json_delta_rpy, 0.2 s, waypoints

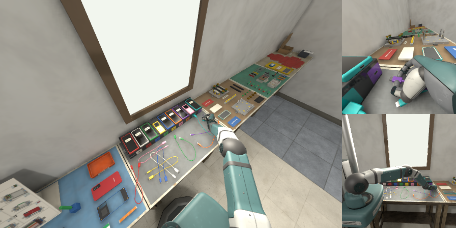R 642 567 -1, 5 76 -65, 100 -6 1, 4, tips 18 32 107, 19 58 109, 6 45 63. Base. Head 52 50. Camera -13 234 825, 40 51 -77, 79 -62 0

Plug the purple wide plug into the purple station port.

{"arm": {"position": {"x": 0.0, "y": 0.2, "z": -1.2}, "grip": 0.07, "thumb": {"thumb_x": 0.0, "thumb_y": -3.0, "thumb_z": 0.0}, "index": {"index_x": 0.0, "index_y": 2.0, "index_z": 0.0}, "middle": {"middle_x": 0.0, "middle_y": 0.0, "middle_z": -0.5}}}
